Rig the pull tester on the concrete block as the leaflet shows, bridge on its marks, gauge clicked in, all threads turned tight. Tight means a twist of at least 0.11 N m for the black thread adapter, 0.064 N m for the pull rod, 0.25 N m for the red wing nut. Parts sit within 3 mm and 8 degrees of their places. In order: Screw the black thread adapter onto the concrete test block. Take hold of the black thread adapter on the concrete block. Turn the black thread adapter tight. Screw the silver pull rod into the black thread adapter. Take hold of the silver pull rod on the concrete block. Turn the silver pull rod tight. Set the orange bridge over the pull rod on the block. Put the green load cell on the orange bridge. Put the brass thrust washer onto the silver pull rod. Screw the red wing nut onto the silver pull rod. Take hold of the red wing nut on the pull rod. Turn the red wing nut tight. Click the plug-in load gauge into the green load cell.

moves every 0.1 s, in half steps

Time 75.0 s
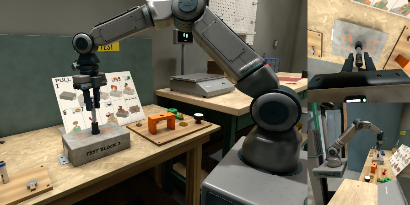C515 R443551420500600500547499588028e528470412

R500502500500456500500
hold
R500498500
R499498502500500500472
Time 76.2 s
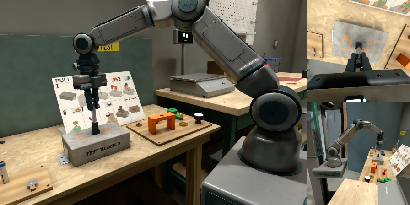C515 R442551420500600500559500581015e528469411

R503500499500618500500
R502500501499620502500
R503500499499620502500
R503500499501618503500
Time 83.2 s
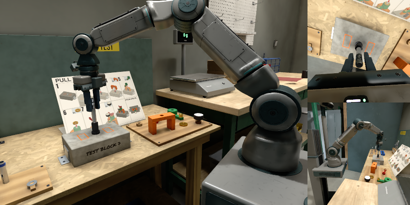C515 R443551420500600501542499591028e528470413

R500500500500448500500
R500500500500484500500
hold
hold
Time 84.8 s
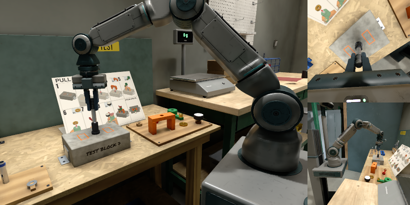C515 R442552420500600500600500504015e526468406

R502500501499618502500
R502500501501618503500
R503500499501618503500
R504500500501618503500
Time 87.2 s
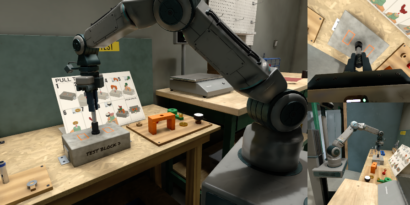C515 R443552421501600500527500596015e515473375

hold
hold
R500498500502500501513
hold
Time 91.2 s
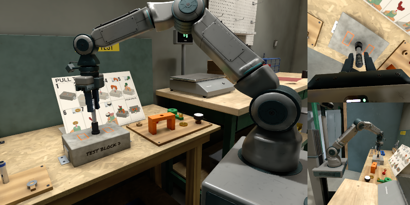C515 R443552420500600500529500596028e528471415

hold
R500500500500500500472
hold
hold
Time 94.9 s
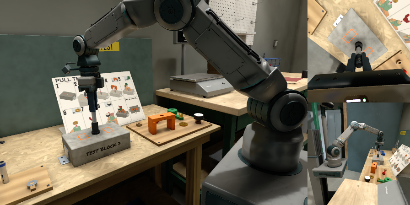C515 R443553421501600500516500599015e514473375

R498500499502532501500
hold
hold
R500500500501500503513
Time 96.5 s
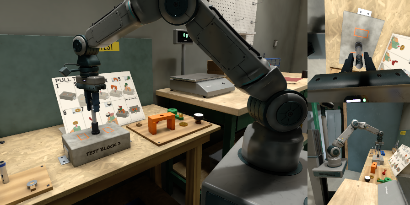C515 R442553421500600501414500551028e518469383

R501500498500382500500
R502500501501382498500
R502500501501382498500
R500500500501382498500
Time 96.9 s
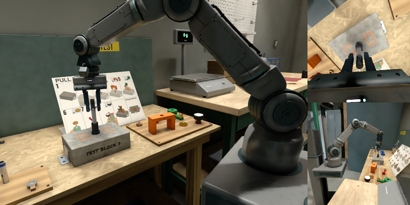C515 R443552421500600501402500480028e521467388

R500500500501382498500
R500500500501382498500
R500500500499382497500
R500500500499382497500
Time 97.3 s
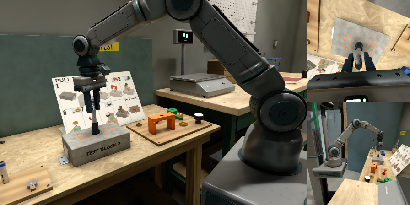C515 R442553420500600500458500409028e523467394

R500500500501382498500
R500498500500382500500
R502498501500382500500
R502500501501382498500
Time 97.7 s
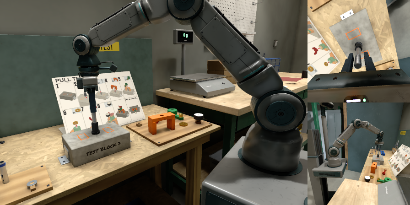C515 R443552420500600500540500408028e524467399

R500500500501382498500e506502518
R500500500501382498500
R500500500501382498500
R500500500501382498500
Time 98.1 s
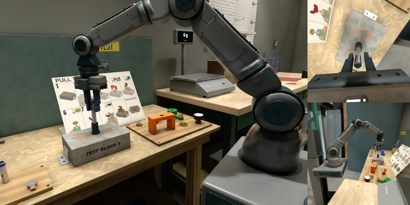C515 R443552420500600500595500468028e526467403

R500500500501382498500
R500502500501382498500
R500502500501382498500
R500500500501382498500
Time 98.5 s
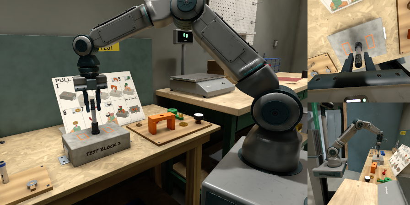C515 R443552420500600501592500540028e527469409

R500500500499384497500
R502500501499388497500
R500500500500424500500
R501498498500468500500
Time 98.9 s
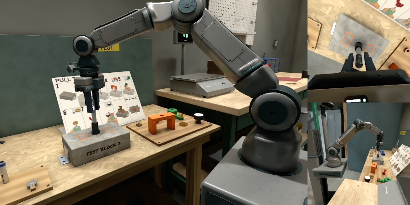C515 R443552420500600500535500594028e528471414

R501500498500494500500
hold
R500500500500500500472
hold
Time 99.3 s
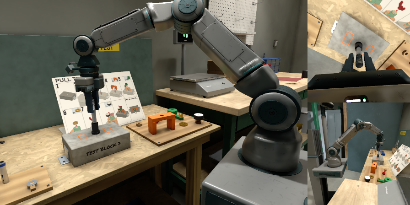C515 R443552420500600501529499596015e528471414

hold
hold
R500500500500506500500
R500500500500542500500
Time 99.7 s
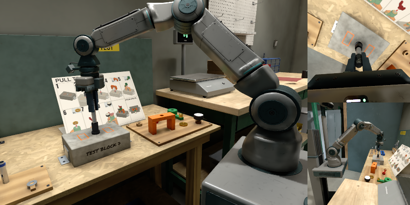C515 R443552420500600499530501595015e528471415

R500500500502586501500
R500500500502612501500
R500500500500618500500
R500500500502618501500
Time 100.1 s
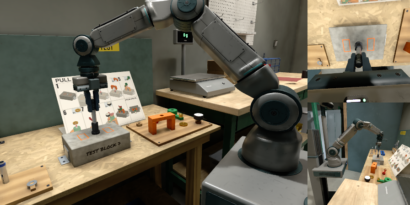C515 R443552420500600500584500554015e527469410

R500500500501618503500
R502500501501618503500
R502500501501618503500
R502500501501618503500
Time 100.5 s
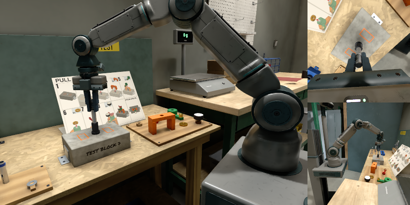C515 R442553420501600500596499473015e525468404

R503500502501618503500
R503500502501618503500
R504500500501618503500
R504500500501618503500
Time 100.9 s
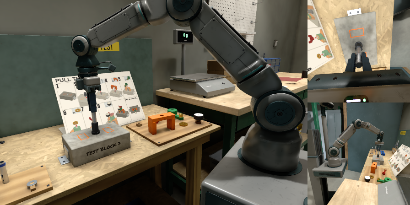C515 R442553420501600500554499416015e524468399

R504500500501618503500
R506500499502620504500
R506500499502620504500e496496465
R506500499501618503500
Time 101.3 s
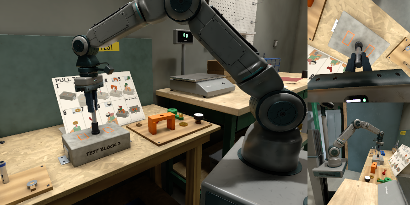C515 R442553421500600499463500407015e522468394

R506500499502618501500
R506500499502618501500
R506500499502618501500
R504500498502618501500
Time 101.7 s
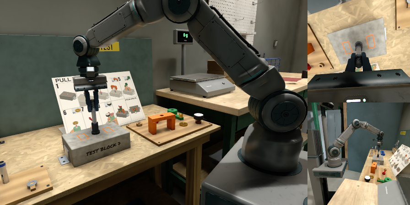C515 R442553421500600500406500465015e520468389

R504500498501618503500
R502500497501618503500
R502500497501618503500
R502500497501618503500
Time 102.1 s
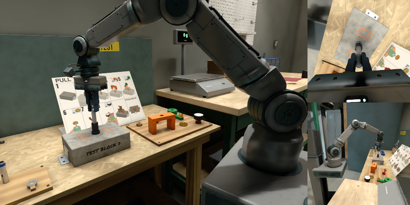C515 R442553421500600500412501547015e518469384

R502500497501616503500
R499500497501612503500
R499500497501604503500e487510468
R499500497501592503500
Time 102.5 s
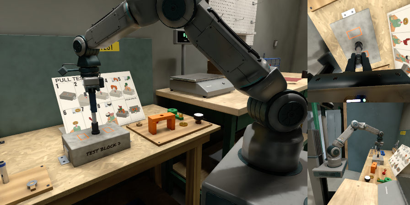C515 R443553421501600500463501593015e516471378

R499500497502580501500
R498500499501564503500
R498500499501552503500
R498500499502540501500
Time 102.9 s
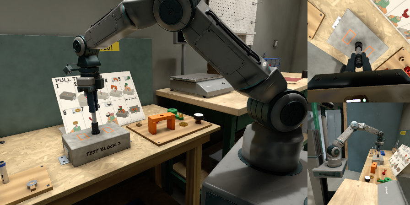C515 R443553421501600500519500598015e514473375

R498500499502532501500
R498500499501520503500
hold
hold
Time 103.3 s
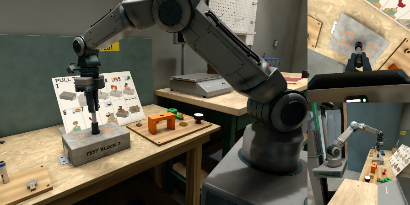C515 R443553421500600500534500594015e514473374

R500500500502500501513
hold
hold
hold
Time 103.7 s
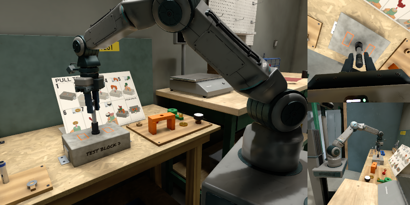C515 R442553421500600500534500594028e514473373

R499496502
R500472500
R503444502500498500540
R520426510501496503540
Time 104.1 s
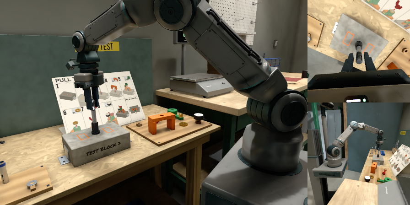C515 R442548421500600500533500594040e515472374

R538428521502492508532
R567454539506484518500
R589484553508476526500
R601510560506470532500
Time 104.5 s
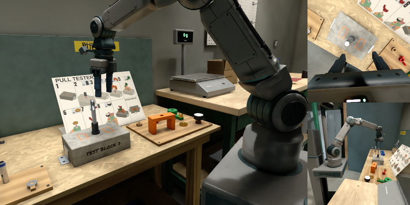C515 R452538426491600503526500597072e530459375

R600520559506466536500
R599528557504462540500
R598532554501460540500
R595534552499462539500
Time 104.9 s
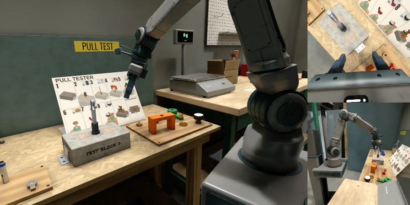C515 R475543439461592499498500600072e553448384

R590534549497464538500
R588538545493462538500
R589544546491462537500
R588554545490464536500
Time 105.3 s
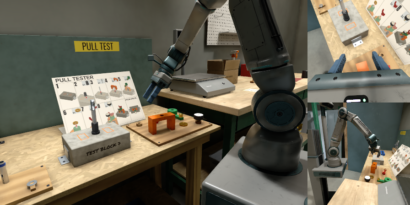C515 R494551449440578482472501596072e556449396

R582560542490468531500e449550605
R569558533491476525500
R552548525494484517500
R532530513496490510500
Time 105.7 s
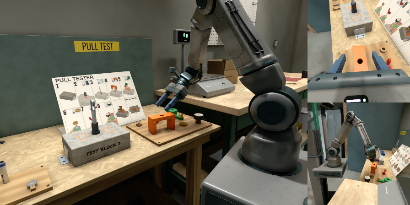C515 R508562456431564467457500590072e549459416

R513512506
hold
hold
R489526495
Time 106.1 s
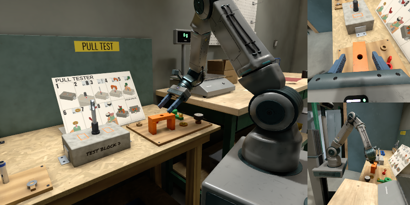C515 R510563457430563465455499589072e548460419

R477552491
R473562490
R476552492
R487530494
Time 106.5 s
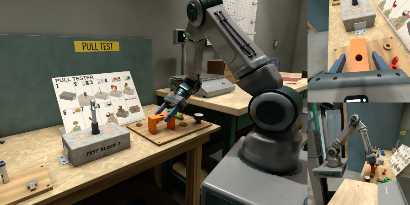C515 R506573455431563465455500589072e543466423

hold
R500500500
R500500500501500498460
R500500500501500498460
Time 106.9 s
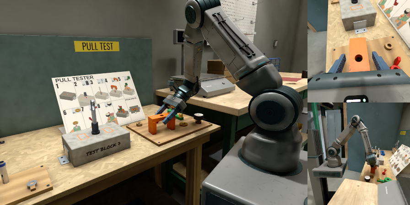C515 R505576455431563465455500589063e542467424

R500498500500500500460
R500498500499500502490
R500498500500500500490
R500498500500500500490
hold
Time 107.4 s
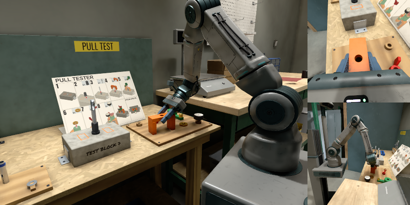C515 R505576455431563465455500589045e542466423

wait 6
R502496501
hold
hold
hold
